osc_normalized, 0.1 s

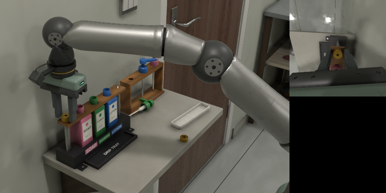R 632 286 155, 0 0 -100, 99 14 1, 34. Camera -46 937 742, 48 -72 -50, -83 -56 2

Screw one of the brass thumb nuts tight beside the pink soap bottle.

[-0.004, -0.001, 0.000, 0.000, -0.001, 0.350, 0.39]
